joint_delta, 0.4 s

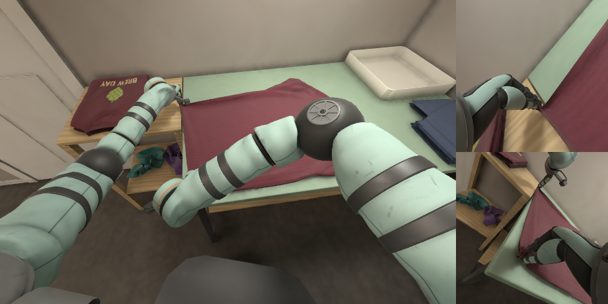R joints 104 -2 -102 95 79 -96 154, 359 159 26, 3 0 -100, 99 10 3, 0, tips 11 34 106, 19 44 106, 6 47 107. L joints 55 31 -19 53 32 -54 43, 736 323 41, 25 5 -97, -95 -17 -26, 0, tips 10 -40 104, 18 -38 104, 3 -43 107. Torso joints 227. Base. Camera 148 14 540, 57 11 -81, 15 -99 -2

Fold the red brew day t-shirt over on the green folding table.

R500500500500500500500544t502475499i499524499m498523498 L500500500500500500501501t507468482i496518489m501514492 B500500500
